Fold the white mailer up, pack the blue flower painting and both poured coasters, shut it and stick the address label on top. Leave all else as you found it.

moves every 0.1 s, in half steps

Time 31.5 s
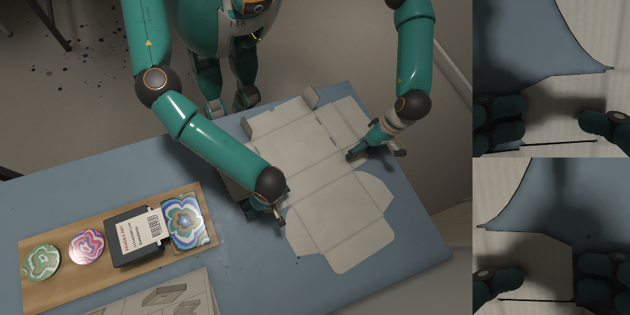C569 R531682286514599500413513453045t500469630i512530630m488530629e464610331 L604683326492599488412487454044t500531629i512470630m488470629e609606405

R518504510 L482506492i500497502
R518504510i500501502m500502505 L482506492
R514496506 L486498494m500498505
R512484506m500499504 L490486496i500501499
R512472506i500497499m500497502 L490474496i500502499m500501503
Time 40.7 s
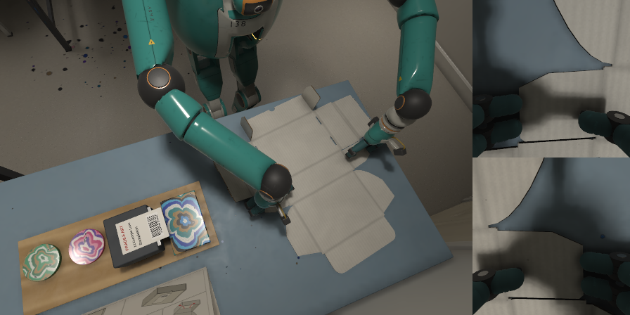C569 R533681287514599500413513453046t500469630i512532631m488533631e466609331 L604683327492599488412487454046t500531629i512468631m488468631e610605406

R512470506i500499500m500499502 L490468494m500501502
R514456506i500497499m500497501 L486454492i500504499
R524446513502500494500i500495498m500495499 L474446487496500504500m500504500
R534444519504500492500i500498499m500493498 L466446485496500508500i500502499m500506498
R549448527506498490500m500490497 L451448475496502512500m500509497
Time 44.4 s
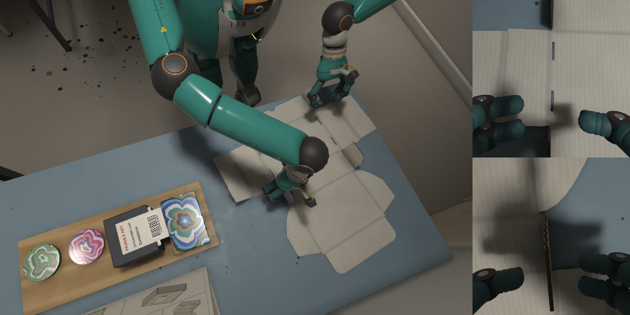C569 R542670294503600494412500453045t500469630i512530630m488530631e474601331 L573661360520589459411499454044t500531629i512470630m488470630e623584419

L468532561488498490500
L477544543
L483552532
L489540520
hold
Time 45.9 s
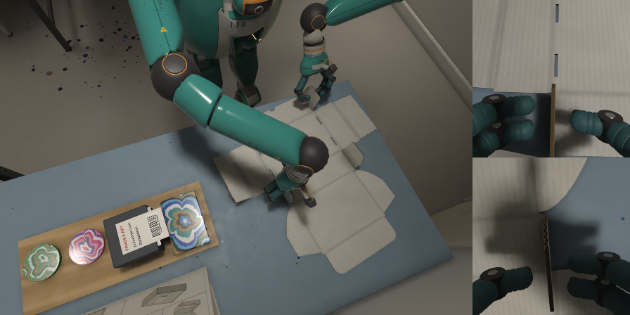C569 R542670294503600494412500453027t500476630i512521630m488520630e474601331 L568671369523587456412500453028t500524629i512479630m488480630e621594417

Ri500495500m500495500 Lt500497500i500505500m500505500
Rt500504500i500495500m500495500 Lt500496500i500505500m500505500
Ri500495500m500495500 Lt500496500i500505500m500505500
Rt500504500i500495500m500495500 Lt500496500i500505500m500505500
Rt500504500i500495500m500495500 Lt500496500i500505500m500505500
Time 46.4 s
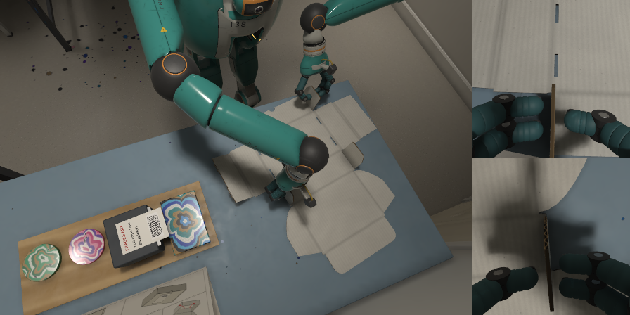C569 R542670294503600494412500453015t500481629i512514630m488513630e474601331 L568671369523587456412500453016t500519629i512486630m488487630e621594417

Rt500504500i500495500m500495500 Lt500496500i500505500m500505500
Rt500504500i500495500m500495500 Lt500496500i500505500m500505500
Rt500504500i500495500m500495500 Lt500496500i500505500m500505500
Rt500505500i500495500m500495500 Lt500495500i500505500m500505500
Rt500505500i500495500m500496500 Lt500495500i500505500m500505500
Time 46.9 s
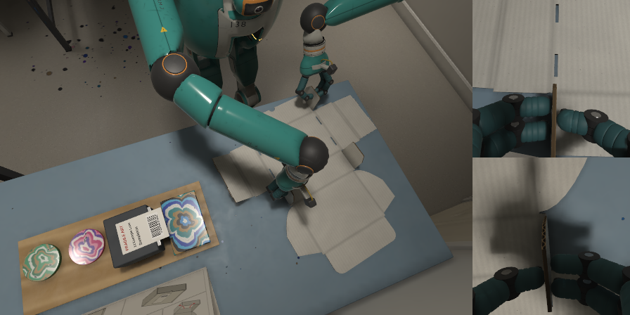C569 R542670294503600494412500453002t500487630i512507630m488506631e474601331 L568671369523587456412500453003t500513630i512493630m488493630e621594417

Rt500505500 Lt500495500m500503500
Rt500501499i500500499m500499499 Lt500500499i500501500m500501500
Rt500505496i500497497m500495497 Lt500495496i500504497m500504497
Rt500509493i500493495m500491494 Lt500491493i500507495m500508495
Rt500511492i500491495m500490494 Lt500488492i500509494m500509494
R498500504492500496500 L502498496506500502500
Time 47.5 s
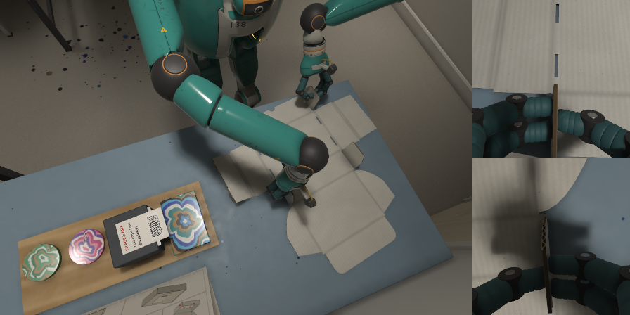C569 R542670294503600494412500453000t500490629i512505629m488505630e474601331 L568671369523587456412500453000t500510629i512495630m488495630e621594417

R496498510484500492500t500511493i500492496m500490494 L504498490518500508500t500489493i500510495m500509495e500474502
R492498514478500489500 L506496486526500515500
R492498516472500485500 L508496482530500517500i500509495m500510494
R490502518470500485500 L510500482534500519500
R491502520472500485500 L511500480534500519500
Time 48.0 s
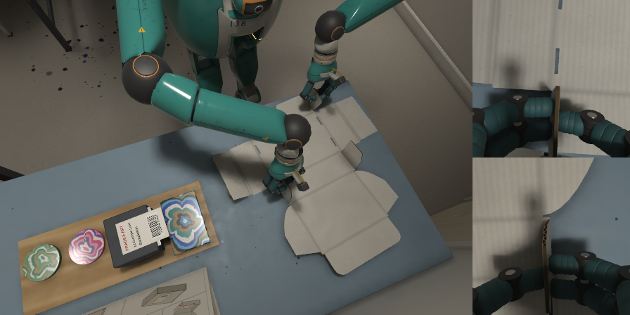C569 R540669297513595473412499453000t500490629i512505630m488505630e461600329 L570671367512597477412500453000t500510629i512495629m488495630e621588418

R491504520476500487500 L511502478534498519500
R491506522484500490500i500491494m500490495 L509506476534498519500
R491508524492498494500 L511508474524500515500
R489512528 L513512474510500506500
R487518532e490502498 L515518472
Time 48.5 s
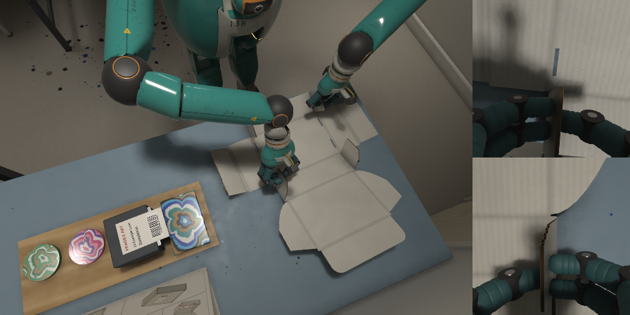C569 R538669301521590461411500453000t500489630i512506630m488505630e453600328 L572670362500600500411500454000t500510629i512496629m488493630e619588415

R485524532506500502500 L517524470
R485530532508498504500 L515530470
R483538534510498506500 L515534472
R481546532512498508500 L513538478
R481552528512498508500 L511540480
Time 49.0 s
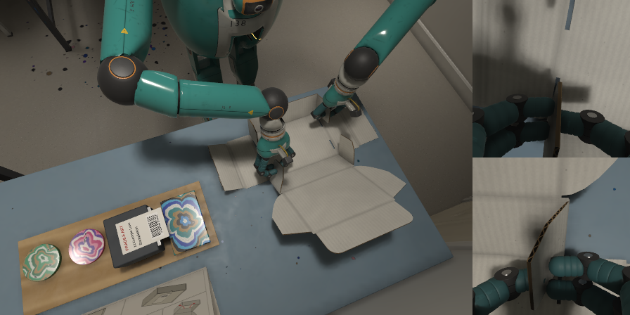C569 R536671308520591463411501454001t500486630i512506626m488503629e451601328 L576674355500600500412500453000t500510628i512495629m488492630e617592412

R483556522510498508500 L506542484
R484558516510498508500 L504542488
R488550508t500516491i500490503 L504530490i500510494m500511495e494510492
R498528500504496504500 L504514494
Rt500513492i500488495m500492495
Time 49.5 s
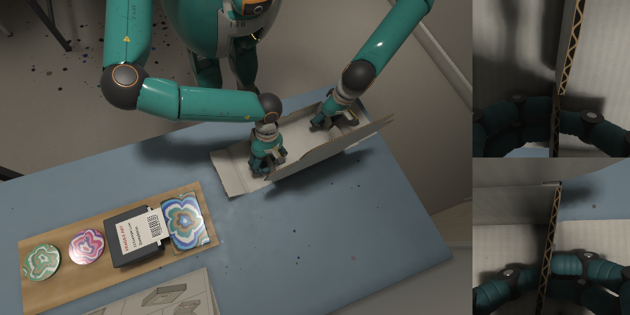C569 R532680312516594469411500454000t500488630i512507630m488503629e451605328 L577681352500600500412500453000t500510627i512495630m488494629e616595410

hold
Ri500487492
R502508498 Lt500494497i500506497m500506498
Rt500512493i500486491 Lt500499500i500501500m500501500
Lt500501500i500499500m500499500
Lt500503500i500497500m500497500
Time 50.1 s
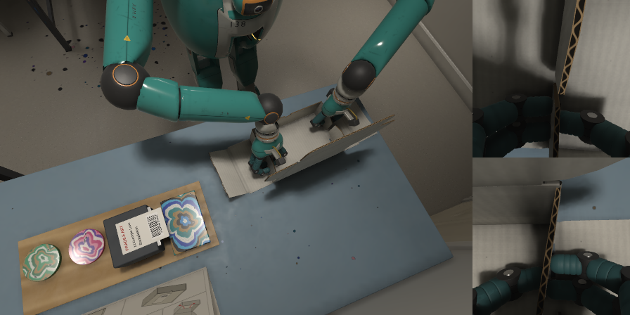C569 R532680312516594469411500454000t500488630i512507630m488503629e451605328 L577681352500600500412500453000t500510627i512494631m488494629e616595410

Lt500504500i500496500m500496500
Ri500486490m500492496 Lt500506501i500491500m500493500
Li500493500m500493501
Lt500502501m500495501
Rt500511494i500488490m500491495 Lt500500501
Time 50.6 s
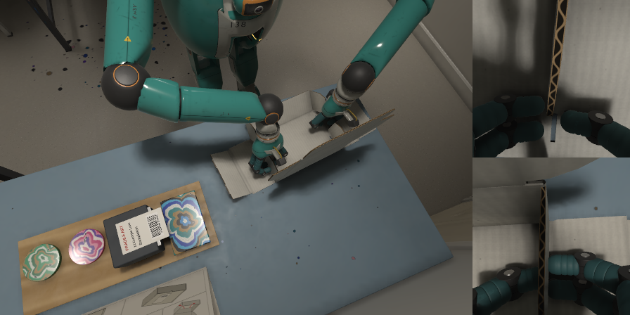C569 R533680312516594469412500453000t500488629i512504629m488503629e451605328 L578682352500600500412500453013t500516628i512486631m488487630e616595410

hold
L500498500
L500488500
Rt500511495i500488489 L498466502
L494436506
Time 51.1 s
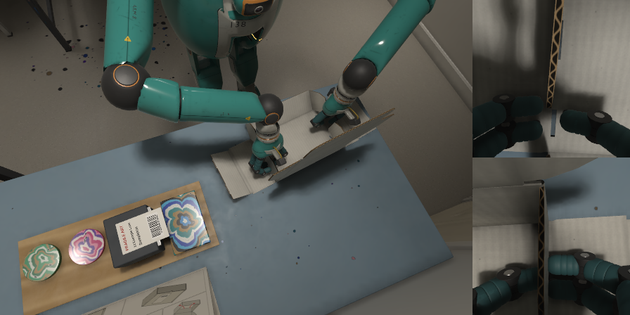C569 R533680312516594469412500453000t500488630i512504629m488503629e451605328 L577678352500600500412500453014t500516629i512485631m488486630e616593410

L488416508
L482410510
Rt500510495i500487488 L482426512492502500500
L484456512480504501500
L484484512470506501500
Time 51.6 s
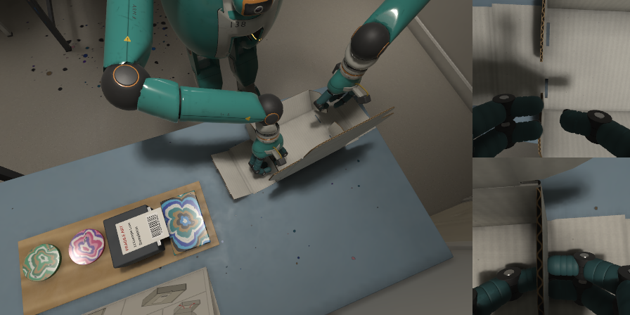C569 R533680312516594469412500453000t500488630i512504628m488503629e451605328 L573658354500600492411497454014t500516629i512485631m488485630e619582415

L484492512466508499500
L482494512464508499500
L480494513466508501500
L480496513466508501500
Rt500510497i500487488 L480496513464508501500e517510532
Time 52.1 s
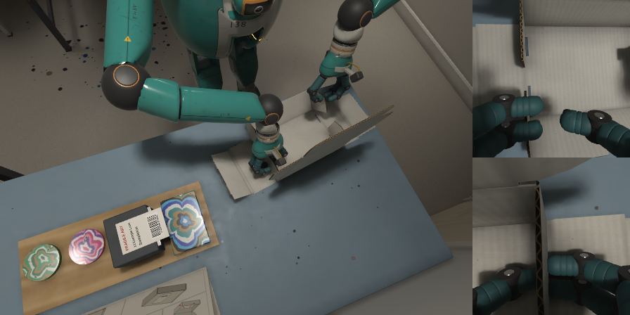C569 R533680312516594469412500453000t500488630i512504628m488503629e451605328 L568656357499592461408483464014t500516629i512485631m488485630e626582425

L484498512472506501500
L492498506486504500500
L498502500
L500502498500500500500
hold
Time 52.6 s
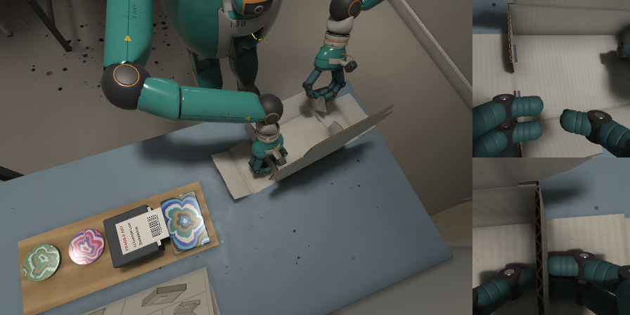C569 R533680312516594469412500453000t500488630i512504628m488503629e451605328 L566655358497586449407479469014t500516629i512485631m488485630e627584428

L502504504500496500500
L502514510502490502500
L502522512502490502500
L502522508500494500500
L506520496506498502500
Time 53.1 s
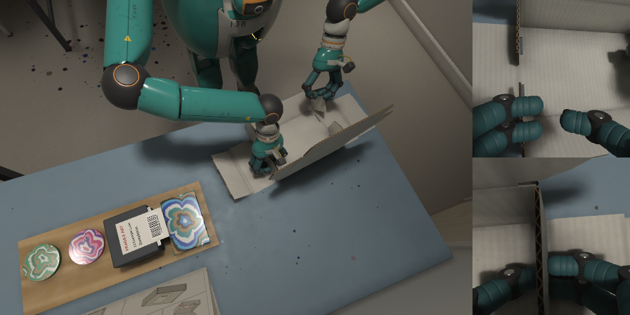C569 R533680312516594469412500453000t500488630i512504628m488503629e451605328 L566659360500586449409478464014t500516629i512485631m488485630e627587428

L513514476518500508500
L519514464526500513500
L521518459528500515500m500498502
Rt500509497m500491495 L521522461528500517500m500497503
L521526463528500517500m500496503
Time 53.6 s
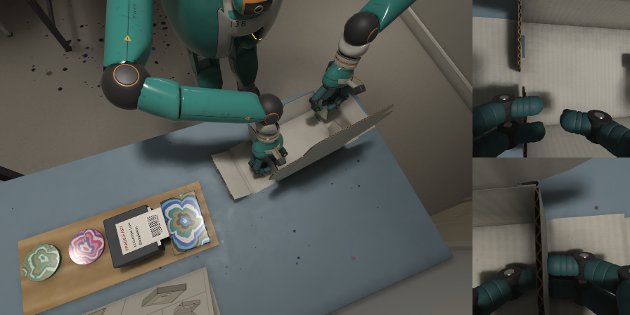C569 R533680312516594469412500453000t500488630i512504628m488503629e451605328 L571663352490594469412477459012t500516629i512485631m488488628e625586423

L519530464528500517500m500495504e481516465
L517534468528500517500m500495504
L513532474522500513500m500494504
L506526488512500506500m500494504
L500518500
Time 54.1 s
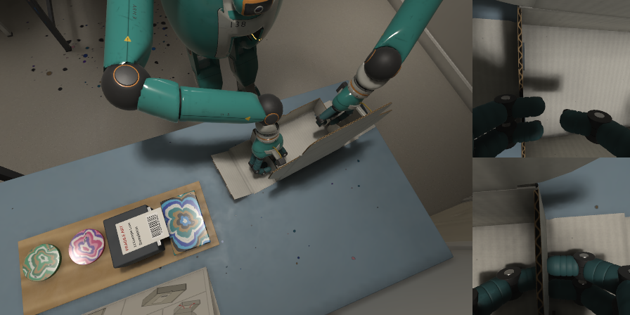C569 R533680312516594469412500453000t500488630i512504628m488503630e451605328 L574668345479597488414476454012t500516629i512487629m488486630e620590415

L502518502
Li500497502m500494504
Li500496503
Lm500493505
Rt500505498i500492494m500495497 Li500495503
R500500498t500501500i500499500m500499500 Li500495504
R500484500502500502500t500499500i500501500m500501500 Li500494504m500492505
R498454502508500504500t500497500i500503500m500503500e500468496
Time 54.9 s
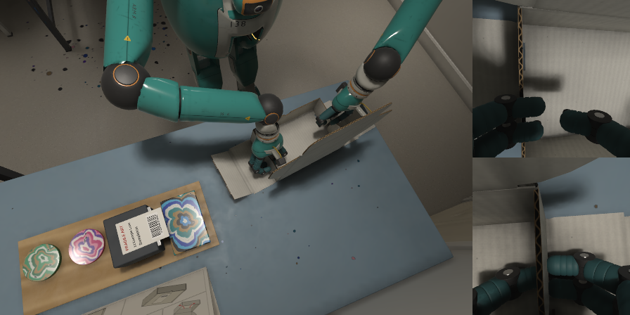C569 R532679313516594470412500453000t500487631i512504629m488504631e451604328 L574669345480597489414477454012t500516629i512487629m488486630e620590415

R496430508512500506500t500496499i500504499m500504499e496452494 Li500494505m500492506
R490418514514500506500t500493499i500508500m500511499e492448496 Li500494505
R474428513520498507500t500486499i500517502m500518500 L502518502
R450446499524498505500t500484499i500519502m500518500 Li500494504
R428470484530498503500t500489499i500517502m500516501
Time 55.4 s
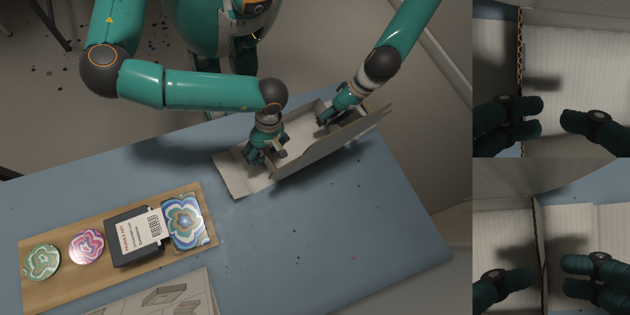C569 R526661315511598485412503453028t500474630i512519629m488520630e445593327 L574668345480597488414477454014t500516629i512485631m488485631e620590415

R415486470534498499500i500511501
R415504462530498497500t500499500
R423526462520500499500m500503500
R433544462510500500500 Lm500494504
R443558465504500500500
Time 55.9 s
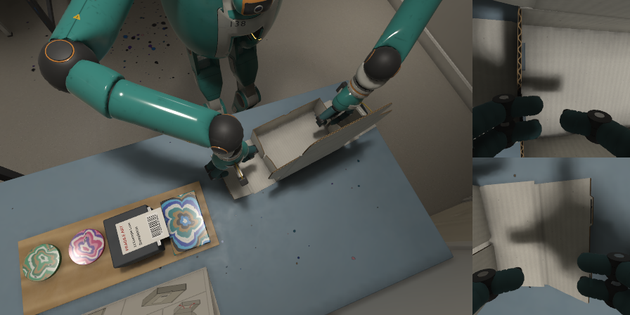C569 R504664307512599506413514453044t500469630i512529630m488530631e428595330 L574668345480597488414477454014t500516629i512485631m488485631e620590415

R457552471e480512507
R478528485e490502502
R496504494 Lm500494503
hold
hold
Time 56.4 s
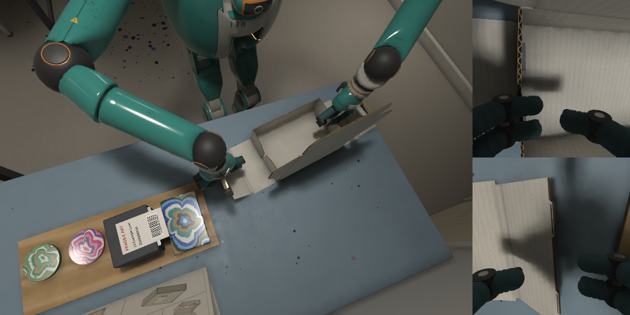C569 R498671303512599507413514453044t500469630i512529630m488530630e425597331 L574668345480597488414477454014t500516629i512485631m488485631e620590415

hold
Lm500495503
R504502498
hold
R502502498
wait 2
